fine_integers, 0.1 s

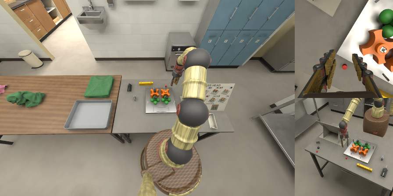R 599 -361 943, 0 0 -100, -22 97 1, 41. Base. Camera 46 166 1738, 51 -20 -84, -37 -93 0
59854,-36129,94313,3520,-31198,-81,4150,0,0,0

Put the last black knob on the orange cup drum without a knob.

59772,-36274,94305,3526,-31210,-124,4151,-827,-2820,2
